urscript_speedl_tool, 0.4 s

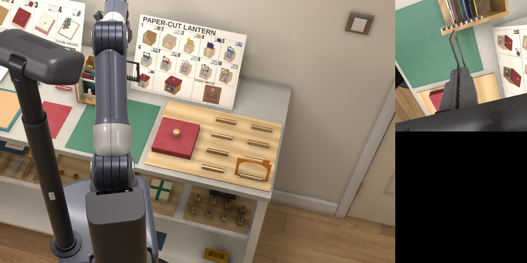R -207 1319 1496, 0 100 -2, 24 2 97, 1. Base. Camera 1583, 4 75 66, 100 -5 0

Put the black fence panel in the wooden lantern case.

speedl(in_tool([0.233, -0.018, 0.007, 0.02, 0.00, 0.00]), a=5)
rq_move(254)
set_base([0.000, 0.000, 0.000])
